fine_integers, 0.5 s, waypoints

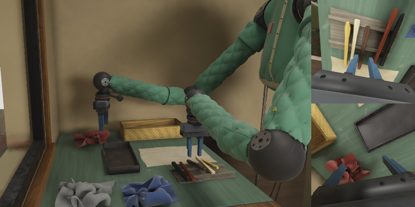R 854 -198 112, 0 0 -100, 0 100 0, 110. L 454 52 66, 0 0 -100, 97 24 0, 30. Base. Camera 600 1159 467, 1 -98 -18, -100 -1 1
85443,-19784,11195,4,-31399,28,11000,45426,5208,6640,19398,24653,-6,3005,0,0,0

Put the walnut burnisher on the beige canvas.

85443,-19802,11186,-4,-31406,30,11000,45152,4529,3495,19802,25936,1662,2705,24,6,-1
